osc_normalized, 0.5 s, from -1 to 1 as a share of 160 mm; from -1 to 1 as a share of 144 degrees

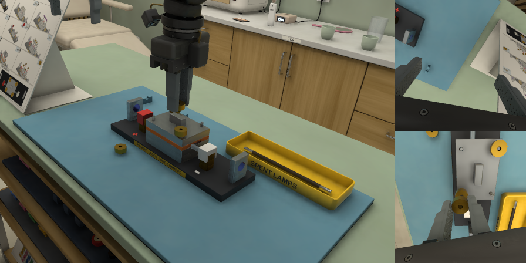R 552 -251 1000, 0 1 -100, 100 -4 0, 24. L 625 70 1098, 0 0 -100, 0 100 0, 110. Camera 50 -554 1258, 78 40 -48, 49 -87 7

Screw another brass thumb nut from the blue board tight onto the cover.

[0.276, -0.109, -0.190, -0.001, 0.000, 0.262, 0.75, 0.000, 0.000, 0.000, 0.000, 0.000, 0.000, -1.00]
